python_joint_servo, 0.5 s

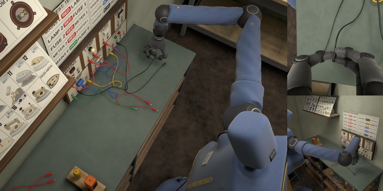R joints 124 82 -127 107 -84 5 113, 583 -647 117, 0 5 -100, 100 2 0, 2, tips 0 -14 159, 15 8 161, -15 11 160. Torso joints 685. Base. Camera 353 367 1489, 12 -47 -87, -92 -37 7
arm.servo_j([2.159, 1.431, -2.211, 1.875, -1.469, 0.096, 1.971])
arm.gripper.move(0.002)
arm.move_thumb(0.000, -0.014, 0.159)
arm.move_index(0.015, 0.008, 0.161)
arm.move_middle(-0.015, 0.011, 0.160)
torso.move(0.685)
base.move(0.000, 0.000, 0.000)

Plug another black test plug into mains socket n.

arm.servo_j([2.377, 1.279, -2.374, 1.981, -1.459, 0.239, 1.683])
arm.gripper.move(0.000)
arm.move_thumb(0.000, -0.003, 0.152)
arm.move_index(0.015, -0.001, 0.155)
arm.move_middle(-0.015, 0.001, 0.155)
torso.move(0.683)
